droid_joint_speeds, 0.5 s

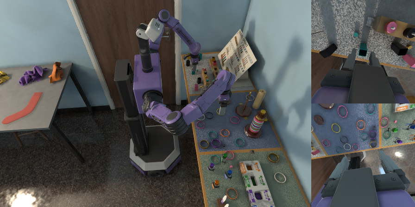R joints 146 55 56 105 -18 -120 82, 450 -270 314, 0 0 -100, 0 -100 0, 94. L joints 157 45 -1 121 -48 -55 46, 410 351 69, 0 0 -100, 3 -100 0, 42. Torso joints 706. Base. Camera 139 -1011 1263, -4 64 -77, 100 -3 -9

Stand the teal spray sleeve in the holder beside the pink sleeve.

[0.00, 0.00, 0.00, 0.00, 0.00, 0.00, 0.00, 0.00, -0.08, 0.00, 0.00, -0.02, -0.05, 0.08, -0.01, 0.98, 0.000, 0.000, 0.000, 0.000]
